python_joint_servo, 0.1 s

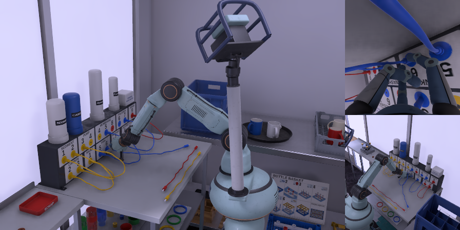R joints -6 44 97 -119 32 102, 683 -40 37, 71 -38 -59, 71 37 60, 29, tips 0 28 102, 17 10 147, -17 9 146. Torso joints 286. Base. Camera -283 1545 889, 33 -88 -33, -93 -36 2
arm.servo_j([-0.105, 0.760, 1.695, -2.071, 0.550, 1.789])
arm.gripper.move(0.029)
arm.move_thumb(0.000, 0.028, 0.102)
arm.move_index(0.017, 0.010, 0.147)
arm.move_middle(-0.017, 0.009, 0.146)
torso.move(0.286)
base.move(0.000, 0.000, 0.000)

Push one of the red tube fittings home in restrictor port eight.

arm.servo_j([-0.166, 0.661, 1.787, -1.900, 0.598, 1.735])
arm.move_index(0.017, 0.009, 0.146)
